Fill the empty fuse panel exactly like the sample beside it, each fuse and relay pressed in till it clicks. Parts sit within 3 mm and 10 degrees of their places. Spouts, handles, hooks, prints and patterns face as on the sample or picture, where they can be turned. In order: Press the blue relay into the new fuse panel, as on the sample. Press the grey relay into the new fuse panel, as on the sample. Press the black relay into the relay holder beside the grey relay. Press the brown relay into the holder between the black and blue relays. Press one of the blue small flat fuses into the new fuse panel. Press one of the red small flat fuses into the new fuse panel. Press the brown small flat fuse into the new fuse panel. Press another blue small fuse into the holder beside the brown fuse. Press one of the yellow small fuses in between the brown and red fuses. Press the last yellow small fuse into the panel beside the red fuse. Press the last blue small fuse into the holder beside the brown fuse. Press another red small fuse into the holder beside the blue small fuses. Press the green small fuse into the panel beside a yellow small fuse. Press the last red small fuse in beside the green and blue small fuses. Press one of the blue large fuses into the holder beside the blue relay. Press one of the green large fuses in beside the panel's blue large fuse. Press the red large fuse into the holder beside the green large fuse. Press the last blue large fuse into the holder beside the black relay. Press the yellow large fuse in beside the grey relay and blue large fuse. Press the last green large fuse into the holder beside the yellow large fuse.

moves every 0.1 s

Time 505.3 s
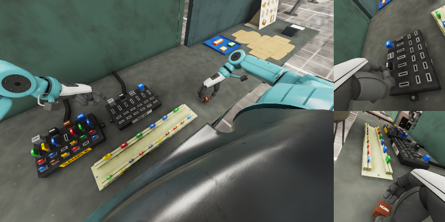C557 R557623351500597474400497490036t515522624i524573626m506572626e608565307 L424595313495599487464486408000t533422595i529390622m506460564e392558235

R500507499i500495500 L525510532
Rt500504500i500497500m500495500 L518507523
R500501500t500504500i500496500m500496500 L511505515
Ri500496500m500496500 L505502508
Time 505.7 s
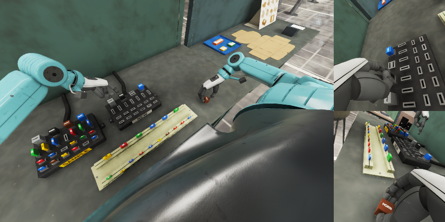C557 R557626351500597474401497490023t515527624i524566625m506565625e608566306 L434599326495599487464486408000t533422595i529390622m506460564e400558245

Rt500499500i500496500m500501500 L502501503
Rt500501500i500501500m500499500
R500499500t501508498i500498499m500497499
R499492500t501515496i499495499m500493498
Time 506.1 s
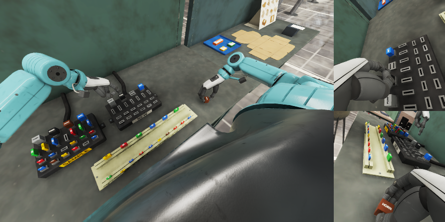C557 R557626351500597474400497490022t515528624i524565625m506564625e608565306 L434599327495599487464486408000t533422595i529390622m506460564e400559245

R496485500500502500500t502519495i499492498m499491497
R483482501500505500500t501517495
R469483502500509500500t501517495i499491497m499490496e500494505
R458484503500512500500e498493508
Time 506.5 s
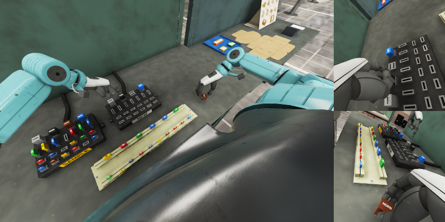C557 R549619352498597474400498498019t515530624i524564625m506564625e608563307 L434599327495599487464486408000t533422595i529390622m506460564e400559245

R453485503500513501500e496493511
R450486504500514501500e493492515
R449487504500514501500
R448488504500514501500
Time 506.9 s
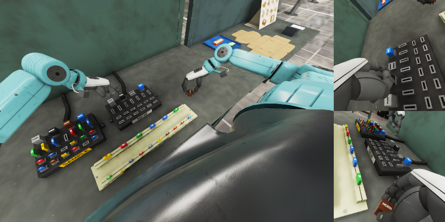C557 R528613353493597475402498518019t515530624i524564625m506563625e605559313 L434599327494599487464486408000t533422595i529390622m506460564e400558245

R448489504500514501500
R448490504500514501500
R447491504501514501500
R447491504501514501500
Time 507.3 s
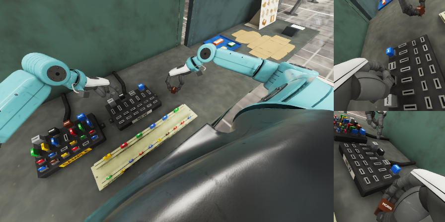C557 R506609354488597477407498537019t515530624i524564625m506563625e596565321 L434599327494599487464486408000t533422595i529390622m506460564e400558245

R447491503500514501500
R447493503500514501500
R447494504501514501500
R448495504501514501500
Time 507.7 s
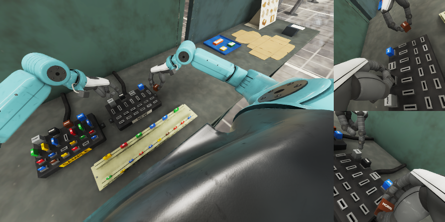C557 R483606356483596480417497555019t515530624i524564625m506563625e578576327 L434599327494599487464486408000t533422595i529390622m506460564e400558245

R448497503501514501500
R448500503500514500500
R449504503500513500500
R455510503501512500500
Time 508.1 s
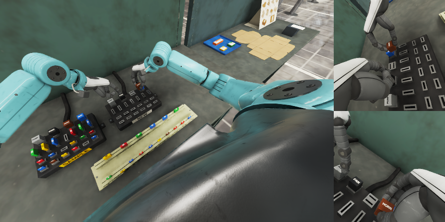C557 R460606357479596484430497571019t515530624i524564625m506563625e555583329 L434599327494599487464486408000t533422595i529390622m506460564e400558245

R464516502501511501500
R479518501501508501500
R493516500500504500500
R500510500
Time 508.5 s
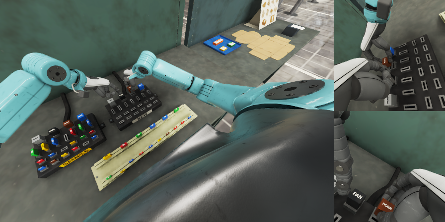C557 R450612358477596487438496579019t515530624i524564625m506563625e544587326 L434599327495599487464486408000t533422595i529390622m506460564e400559245

hold
R500501500
hold
L501501501
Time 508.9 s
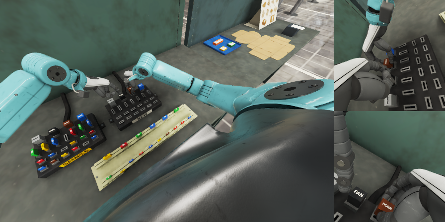C557 R450613358477596487439496579019t515530624i524564625m506563625e545587326 L434599327495599487464486408000t533422595i529390622m506460564e400559245

R500500500501500500500 L504506509
R500501500501499500500 L508511519
R501502501 L511514525
R501504501 L511515527
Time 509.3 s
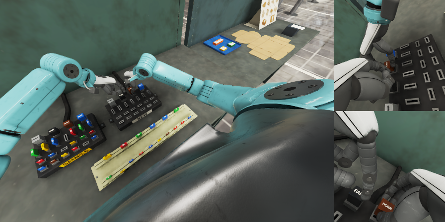C557 R450614358477597488438495578019t515530624i524564625m506563625e545587326 L437604335495599487464486408000t533422595i529390622m506460564e406559251

R501506500 L510514525
R501507499 L508512521
L506509515e515495511
R500505500500500500500 L504506510e509494507
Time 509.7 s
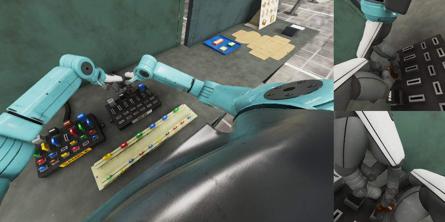C557 R450615358477596488438495578019t516530624i524563625m506563625e545588325 L441609343495599487464486408000t533422595i529390622m506460564e416558258

L501503505e504497503
R501505500 Le501500501
hold
hold
Rt500518495m500492497
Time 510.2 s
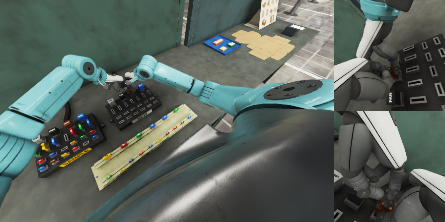C557 R450615358476596488438494578019t516529624i524563625m506563625e545588325 L441609344494599487464486408000t533422595i529390622m506460564e417558259

Rt500519494i498491498m500491497 L500501501
R500506500t500520493i498491497 L500506501
R500507500i498490497m500491496 L500511500e499501500
R501507500 L499514499i500499499e498501499
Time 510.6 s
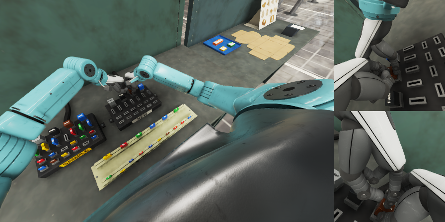C557 R450616358476596488438494578019t515530624i523563625m507563625e545588325 L441611344495599488464487408000t533422595i529389621m506460564e416558259

R500507500 L498517497e499503499
L498520496i500502500
R499506499 L497521496
R500504500 L498519496i499503501
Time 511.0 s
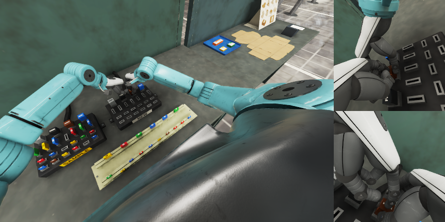C557 R450617358476596488438494578019t515531624i523564625m507564625e545588325 L441613344497600492463491407000t533422595i530386619m506460564e414559258

L499517497i499506503
Li498507503
Li498507504
Rt500514496i499492498m499492497 L499514498i499505502
R500502501t500505499i500497499m500497499 L499507498i499506503
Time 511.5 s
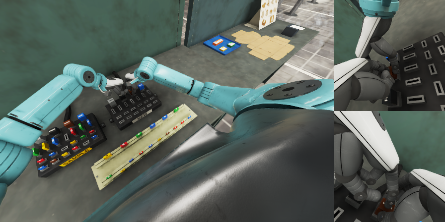C557 R450617358476596488438494578019t515531624i523564625m507564625e545588325 L441613344498600493463493407000t533422595i529387620m506460564e414560257

R500500501t500499500i500501500m500501500 L499498497i499508503
Rt500499500i500501500 L497493493i499508503
R501498500t500499500i500502500m500502500 L495489487i499508503
R501492500t499498500i500503500m500503500 L491485479
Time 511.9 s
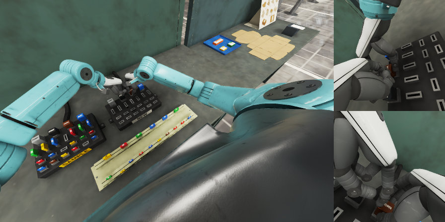C557 R450616357477596488438495578023t516528624i523566625m507566625e546588325 L439610340495599488464487408000t533422595i528394623m506460564e411558255

R500486500t499495500i500506500m500506500 L489482473i500498499
R499479500t500494500m500506500 L487479468i501496498
R500476500m500504500 L487479467e470490475
R500480500 L487484470499498499500i500498499
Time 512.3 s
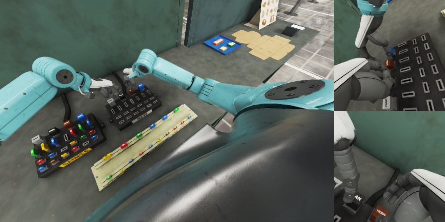C557 R450608358477596488438495578034t515523624i523572625m507572625e545586327 L434602327494599488464487408000t533422595i529391621m506460564e399555245

R500487500 L487489473500496499500i500499500
R500493500 L483488468501493499500
L478486458501491499500
L475485453502490499500
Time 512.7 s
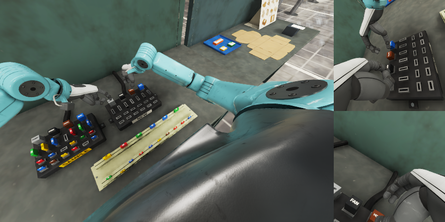C557 R451604358477596488438495578035t515522624i523572625m507572625e544584328 L427596312497599489473489404000t533422595i529390621m506460564e388554231

L475484452502490499500
L475484453502489499500
L475485453501489499500
L475484452501490500500e488486445
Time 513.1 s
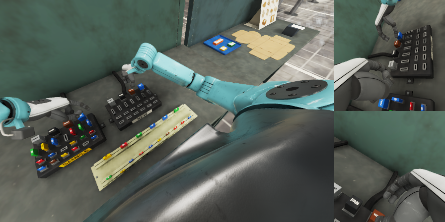C557 R451604358477596488438495578035t515522624i523572625m507572625e544584328 L416589292499600493488493401000t533422595i529390621m506460564e380551208

L475484452502490500500
L475484452502490500500
L475484452501490499500
L475484453502489500500
